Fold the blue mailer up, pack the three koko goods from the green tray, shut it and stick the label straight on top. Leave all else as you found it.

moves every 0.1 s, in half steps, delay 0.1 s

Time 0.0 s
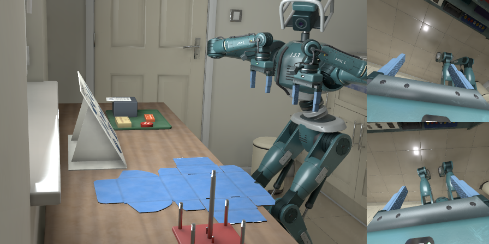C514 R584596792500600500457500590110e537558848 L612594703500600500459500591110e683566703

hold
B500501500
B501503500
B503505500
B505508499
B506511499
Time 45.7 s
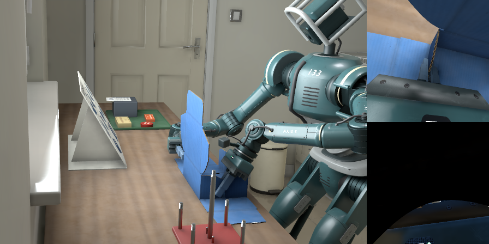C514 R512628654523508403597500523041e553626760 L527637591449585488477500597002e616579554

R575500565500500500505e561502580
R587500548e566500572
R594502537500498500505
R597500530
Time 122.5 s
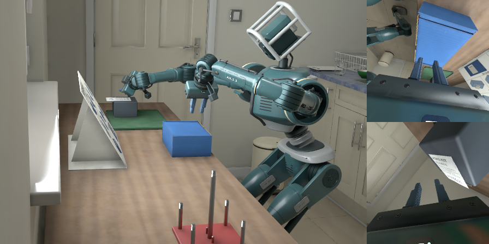C514 R429607836451531582464578449034e504590849 L513603706489587548403500477026e585574647

hold
B501502500
R500500500 B507507500
B516515500
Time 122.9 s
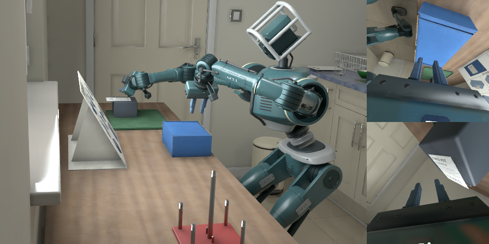C514 R428607835451531581464578449034e504590848 L513603705489587548403500477026e585574646

L498502498502500500500 B525523499
B530529499
B530530499
B527527499
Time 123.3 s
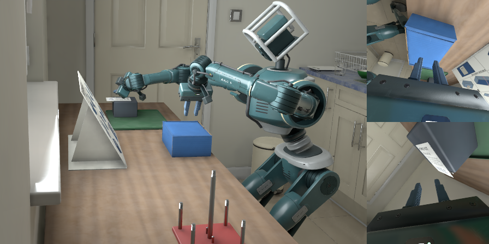C514 R422607823451531582464578449034e499590838 L507603693489587549403500478026e580574636

B521521499
B513513500
hold
hold
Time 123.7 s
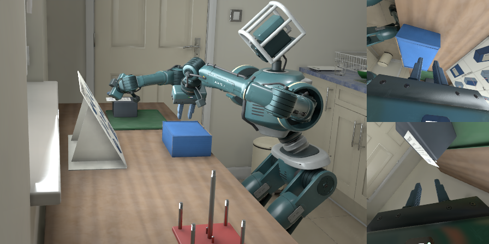C514 R418607813451531582464578449034e494590826 L502603683489586549403500478026e574574624

hold
hold
hold
hold
R496526500509508493500e493498475
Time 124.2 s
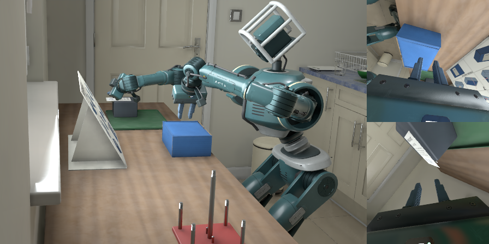C514 R418607814451531582464578449034e494590826 L503603683489587549403500478026e574574624

R490550501520514484500e483498448
R486556503524518480500e481504432
R489548509524520478500e484512428
R491540513524520478500e488518428
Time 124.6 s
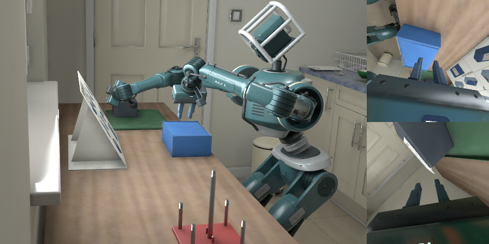C514 R416615814461525589467586461034e491590818 L502603683489587549403500478026e574574624

R490530515524518480500e493520431
R491518525518512486500e493512451
R490510537511508491500e498508478
R491506545507504495500e500500500
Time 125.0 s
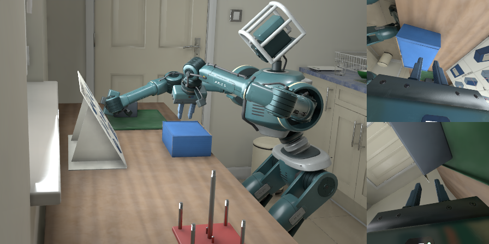C514 R414621818475514596476595480034e489594804 L502603683489587549403500478026e574574624

R492508541502502498492
R493502529500500500500
R497500514498500500482
R498498502
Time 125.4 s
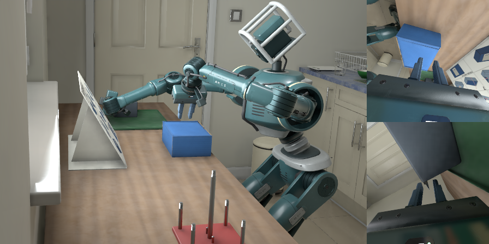C514 R412622826478512597477596483026e489594805 L503603683489587549403500478026e574574624

R500496500500500500483
R500496500
R500498500
R498510500
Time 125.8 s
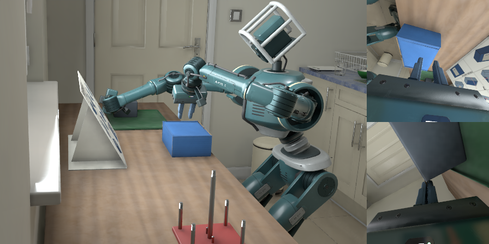C514 R412620827478511597477596484000e489593805 L503603683489586549403500478026e574574624

R498506500498500502500
R496488500499500514500
R492466497499500526500
R490440497502500534500
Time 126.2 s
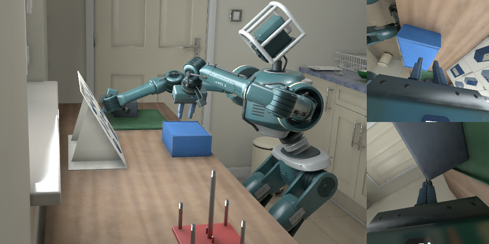C514 R412619827478510597474595484000e489593805 L503603683489587549403500478026e574574624

R490424497502502536500
R488414497502502534500
R486414497503502532500
R492442497504502521500
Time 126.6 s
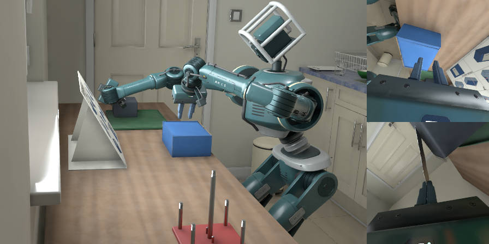C514 R410602826477503597449585486000e489587803 L503603683489587549403500478026e574574624

hold
hold
hold
hold
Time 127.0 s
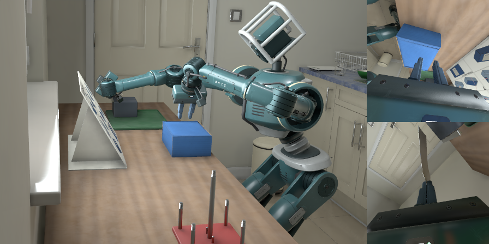C514 R409597826478500598444582487000e489586802 L502603683489587549403500478026e574574624

R504494478495486493500 L499500508
R509486457487472489500e512438558 L500500516
R516480445483464486500e518428562 L502500522500502500500
R521482438482458482500 L499502524
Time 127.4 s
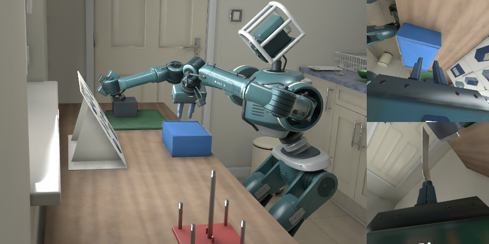C514 R410595820466507594451584476000e491576811 L503603686489587549402500478026e573574625

R526482424478450476500 L497502530500502500500
R531478417474446475500 L499500524
R535478415473444473500 L501500512
R537480417475444473500
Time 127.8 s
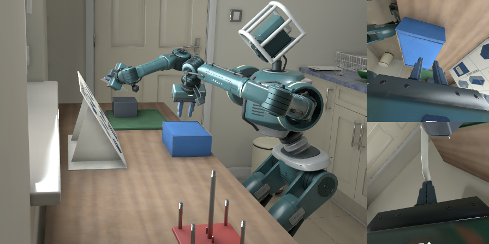C514 R415592807441524577474584453000e496569821 L502603690490587549402500479026e571573626

R539482420475442473500
R539484420473442473500
R540486422473442473500
R542488424475442473500
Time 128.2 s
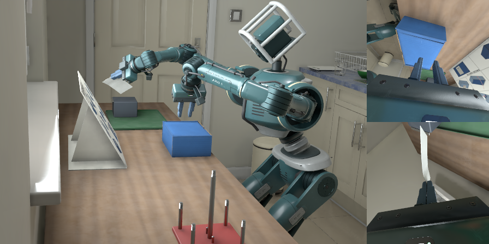C514 R425588788422551537517574435000e503565835 L502603691490587549402500479026e571573626

R544492428474442475500
R544494428474440477500
R546496428474440481500
R550498427476442495500
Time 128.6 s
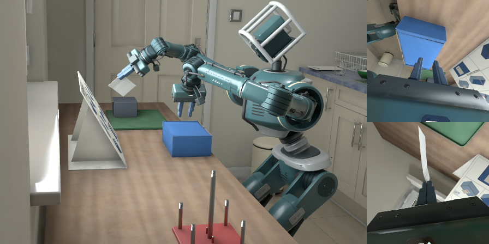C514 R433586775425566500551559437000e506567841 L502603691490587549402500479026e571573626

R558500424479442512500
R567504423479442524500
R570504425479442526500
R576506430479442526500
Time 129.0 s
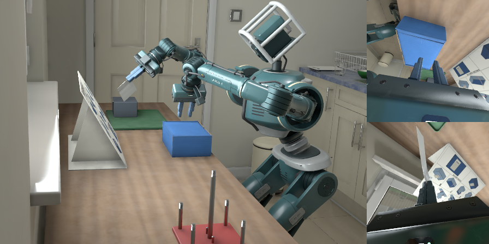C514 R447586758431557455572555457000e511576851 L502603690490587549402500479026e571573626

R577508434479444526500e526532535
R581510436479444526500
R583512440479446524500
R587514443481446524500
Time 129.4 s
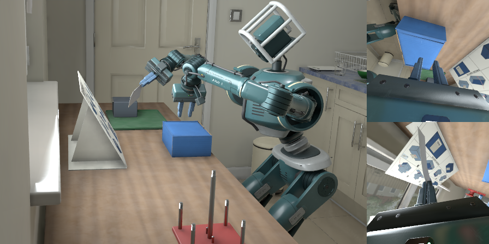C514 R463588744446536424574563478000e516582857 L502603690490587549402500479026e571573626

R588516447481448524500
R579516454484454520500
R566514465486462517500
R557512472488468515500
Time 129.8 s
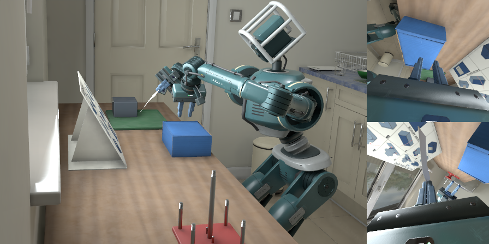C514 R480590734471519406568573494000e516586858 L502603691490587549402500479026e571573626

R555514474491470513500
R555516474491470513500
R557516472490470515500
R563516473488468517500
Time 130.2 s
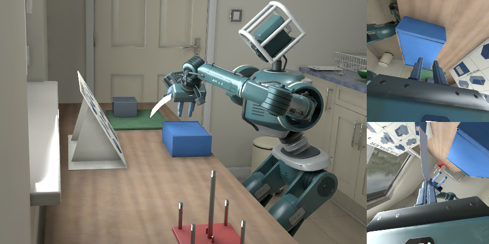C514 R490593730488511401563578501000e515590857 L502603690490587549402500479026e571573626

R576520470486462519500
R580522470486460519500e484586464
R552514481491474513500e490550477
R521504492495490506500
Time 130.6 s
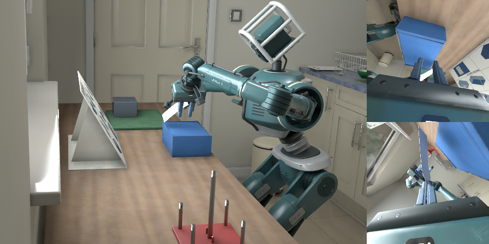C514 R505597724513502401552585508000e511607852 L502603691490587549402500479026e571573626

hold
hold
R498526502500498500500
R502550502500494500500 L500500504
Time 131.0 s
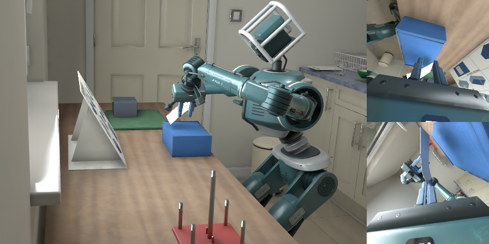C514 R507597723517500401549587508000e511609851 L502603691490587549402500479026e571573626

R512560503 L495506528
R524552505 L490512555
R527548507 L489518569
R525544507 L489522569
